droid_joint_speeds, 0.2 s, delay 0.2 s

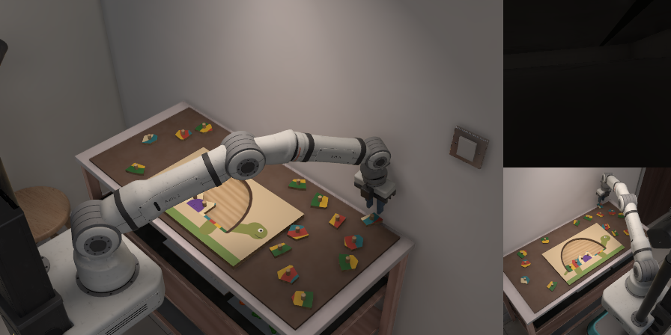R joints 27 65 44 5 62 -29, 757 -343 871, 17 -1 -99, 0 -100 1, 26. Torso joints 474. Base. Camera -346 -1012 2068, 52 57 -64, 72 -70 -3

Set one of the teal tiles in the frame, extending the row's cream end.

[-0.01, 0.04, 0.09, 0.00, -0.13, 0.00, 0.76, 0.000, 0.000, 0.000, 0.00]
